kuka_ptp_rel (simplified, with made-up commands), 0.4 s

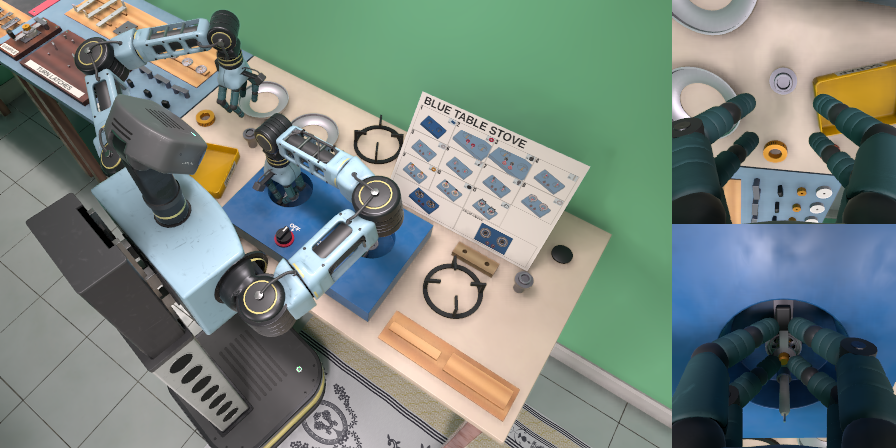R joints 99 8 -94 105 98 -84 -3, 336 69 67, 0 0 -100, -18 98 0, 6, tips 18 -11 131, 19 11 132, -19 11 131, -19 -10 132. L joints 122 71 -103 116 -74 101 -117, 402 308 166, 0 0 -100, -95 -31 0, 45, tips 19 31 131, 19 -30 131, -19 -30 131, -19 30 131. Torso joints 582. Base. Camera -67 -586 1120, 34 40 -85, 72 -69 -3

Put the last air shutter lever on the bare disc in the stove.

R: PTP_REL {A1 -0.55, A2 -0.18, A3 -0.64, A4 -0.19, A5 -0.78, A6 0.46, A7 0.10}
R: GRIP(0.0)
R: SET_middle({middle_x 0.0, middle_y 1.5, middle_z 0.9})
L: PTP_REL {A1 -0.01, A2 0.02, A3 0.00, A4 -0.03, A5 -0.01, A6 0.00, A7 -0.05}
L: GRIP(45.3)
